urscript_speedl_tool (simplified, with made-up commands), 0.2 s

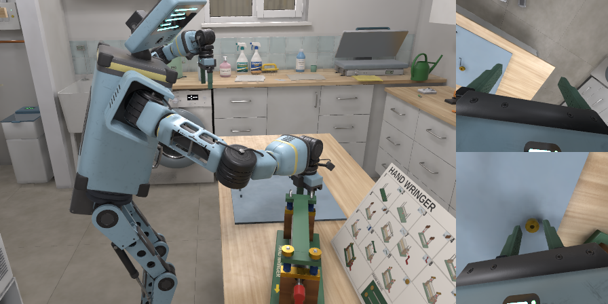R 258 651 1100, 0 100 0, 45 0 -89, 42. L -105 354 1698, 0 100 0, -32 -1 95, 110. Base. Camera 689, -1 38 92, 100 1 0

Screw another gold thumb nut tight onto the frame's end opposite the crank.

right: speedl(in_tool([0.001, 0.000, 0.050, 0.00, 0.00, 0.00]), a=5)
right: rq_move(158)
left: speedl(in_tool([0.000, 0.000, 0.000, 0.00, 0.00, 0.00]), a=5)
left: rq_move(0)
set_base([0.000, 0.000, 0.00])
